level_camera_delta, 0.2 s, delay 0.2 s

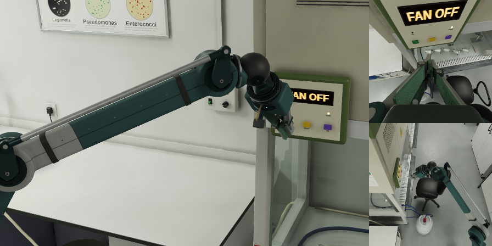R 274 601 1455, 40 76 52, 79 0 -61, 0. Camera 2172, -2 36 93, 100 5 0

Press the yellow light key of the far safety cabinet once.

R532526518500501500500
